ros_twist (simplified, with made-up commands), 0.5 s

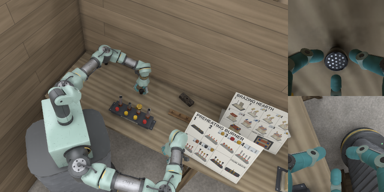R 515 -220 990, -1 0 -100, -100 1 1, 36, tips 0 -26 146, 23 13 146, -23 13 147. L 564 342 889, 0 0 -100, 72 70 0, 45, tips 0 31 147, 26 -15 146, -26 -15 146. Base. Camera 97 -568 2232, 28 51 -81, 93 -35 10

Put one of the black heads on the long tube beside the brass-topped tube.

right_twist: {linear: {x: 0.000, y: 0.000, z: 0.000}, angular: {x: 0.00, y: 0.00, z: 0.00}}
right_gripper: {position: 0.036}
right_thumb: {thumb_x: 0.000, thumb_y: 0.000, thumb_z: 0.000}
right_index: {index_x: 0.000, index_y: 0.000, index_z: 0.000}
right_middle: {middle_x: 0.000, middle_y: 0.000, middle_z: 0.000}
left_twist: {linear: {x: 0.000, y: -0.001, z: -0.007}, angular: {x: 0.00, y: 0.01, z: 0.00}}
left_gripper: {position: 0.040}
left_thumb: {thumb_x: 0.000, thumb_y: -0.006, thumb_z: 0.000}
left_index: {index_x: -0.008, index_y: 0.004, index_z: 0.000}
left_middle: {middle_x: 0.008, middle_y: 0.003, middle_z: 0.000}
cmd_vel: {linear: {x: 0.000, y: 0.000}, angular: {z: 0.000}}
